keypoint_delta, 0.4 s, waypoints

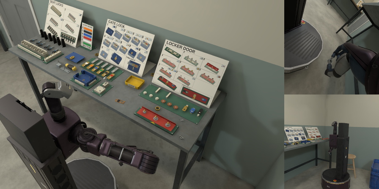R -144 1287 771, 0 100 1, -76 0 65, 14, tips 14 21 91, 15 56 91, 5 38 54, -8 35 49, -18 34 44. Base. Camera 1803, 0 68 73, 100 0 0

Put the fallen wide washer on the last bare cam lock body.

R502390498489500507510501490t500503499i500495499m500500500r500499501l500500500 B500500500
